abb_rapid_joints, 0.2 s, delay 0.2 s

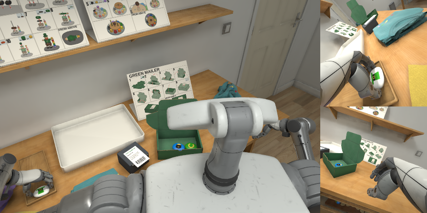R joints 4 33 18 119 73 -77 -10, 549 -362 975, 15 45 -88, 85 39 34, 30, tips 15 27 134, 25 74 135, 6 73 135, -11 74 132. L joints -12 70 6 82 108 -69 -80, 400 660 841, 5 2 -100, -56 83 -1, 63, tips 12 -8 134, 25 -88 135, 7 -86 135, -12 -84 131. Torso joints 786. Base. Camera -211 137 1780, 78 -5 -62, -7 -100 -2
T_ROB_R: MoveAbsJ [4.4,32.8,18.3,118.7,73.0,-77.2,-9.6], vmax, fine, tool0;
T_ROB_R: g_MoveTo 30.1;
T_ROB_R: Set_thumb [14.7,27.3,134.4];
T_ROB_R: Set_index [24.9,73.6,135.2];
T_ROB_R: Set_middle [6.3,73.5,135.0];
T_ROB_R: Set_ring [-11.1,73.9,131.6];
T_ROB_L: MoveAbsJ [-11.5,69.8,5.7,81.5,108.0,-68.5,-80.3], vmax, fine, tool0;
T_ROB_L: g_MoveTo 62.9;
T_ROB_L: Set_thumb [11.6,-7.8,133.9];
T_ROB_L: Set_index [25.1,-88.1,135.0];
T_ROB_L: Set_middle [6.6,-85.7,135.4];
T_ROB_L: Set_ring [-11.7,-84.2,130.9];
Set_torso [785.8];
Set_base [0.0,0.0,0.0];

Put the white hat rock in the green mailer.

T_ROB_R: MoveAbsJ [4.4,32.8,18.2,118.7,73.0,-77.2,-9.5], vmax, fine, tool0;
T_ROB_R: g_MoveTo 29.9;
T_ROB_R: Set_thumb [15.1,27.3,134.5];
T_ROB_R: Set_index [24.9,73.8,135.5];
T_ROB_R: Set_middle [6.7,73.2,134.7];
T_ROB_L: MoveAbsJ [-11.6,69.8,5.5,81.6,107.7,-68.4,-80.2], vmax, fine, tool0;
T_ROB_L: g_MoveTo 50.2;
T_ROB_L: Set_thumb [12.1,-20.2,133.3];
T_ROB_L: Set_index [24.1,-81.4,135.0];
T_ROB_L: Set_middle [6.6,-83.5,134.9];
T_ROB_L: Set_ring [-11.7,-80.9,130.9];
